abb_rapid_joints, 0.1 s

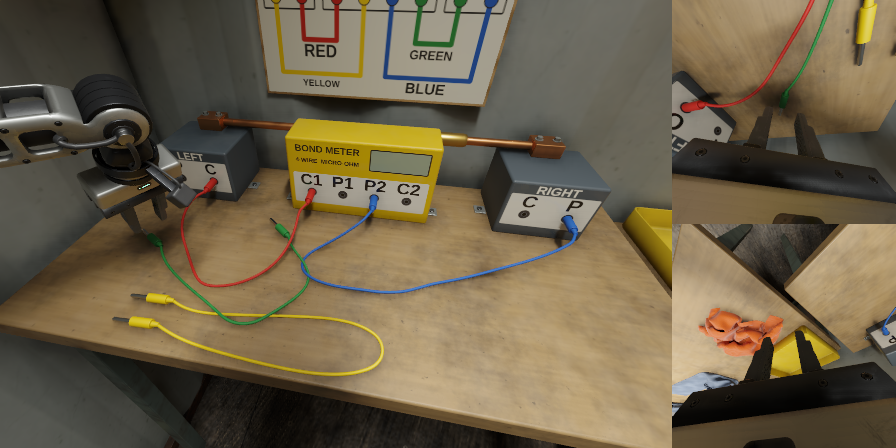R joints 121 100 -90 135 -92 104 -122, 306 -402 184, 34 -17 -93, 43 90 0, 32. L joints 112 80 -115 116 -110 91 -76, 394 440 73, 14 36 -92, -93 36 0, 32. Torso joints 364. Base. Head 18 41. Camera 120 27 396, 72 24 -65, 31 -95 0
T_ROB_R: MoveAbsJ [120.8,99.6,-90.3,135.2,-91.9,104.0,-121.6], vmax, fine, tool0;
T_ROB_R: g_MoveTo 31.6;
T_ROB_L: MoveAbsJ [112.4,79.9,-115.0,115.6,-109.8,91.3,-75.7], vmax, fine, tool0;
T_ROB_L: g_MoveTo 31.6;
Set_torso [364.2];
Set_base [0.0,0.0,0.0];
Set_head [18.3,40.7];

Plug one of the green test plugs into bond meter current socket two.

T_ROB_R: MoveAbsJ [120.7,99.5,-90.3,135.1,-91.9,104.1,-121.6], vmax, fine, tool0;
T_ROB_L: MoveAbsJ [111.4,80.0,-115.5,115.0,-110.6,89.9,-75.8], vmax, fine, tool0;
Set_base [0.1,0.0,0.0];
Set_head [18.5,40.7];
